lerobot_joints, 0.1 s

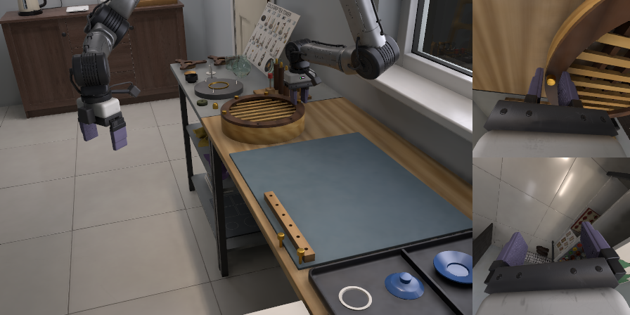R joints 45 14 -59 71 44 -89 45, 558 -85 198, 0 0 -100, 0 100 0, 94. L joints -12 25 -111 106 -19 -87 -18, -171 69 84, 0 0 -100, 77 -64 -1, 28. Torso joints 549. Base. Camera 1213 772 669, -72 -51 -46, -56 83 -4
{"right_j1.pos": 45.1, "right_j2.pos": 14.2, "right_j3.pos": -58.9, "right_j4.pos": 71.4, "right_j5.pos": 44.1, "right_j6.pos": -89.3, "right_j7.pos": 45.1, "right_grip.pos": 100, "left_j1.pos": -11.7, "left_j2.pos": 24.9, "left_j3.pos": -111.0, "left_j4.pos": 105.9, "left_j5.pos": -19.5, "left_j6.pos": -86.9, "left_j7.pos": -18.3, "left_grip.pos": 30, "t1.pos": 549.0, "forward.pos": 0.0, "left.pos": 0.0, "turn_left.pos": 0.0}

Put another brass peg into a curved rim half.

{"right_j1.pos": 45.1, "right_j2.pos": 14.2, "right_j3.pos": -58.9, "right_j4.pos": 71.4, "right_j5.pos": 44.1, "right_j6.pos": -89.3, "right_j7.pos": 45.1, "right_grip.pos": 100, "left_j1.pos": -11.9, "left_j2.pos": 25.0, "left_j3.pos": -111.0, "left_j4.pos": 106.8, "left_j5.pos": -19.6, "left_j6.pos": -87.7, "left_j7.pos": -18.5, "left_grip.pos": 30, "t1.pos": 549.1, "forward.pos": 0.0, "left.pos": -0.1, "turn_left.pos": 0.0}
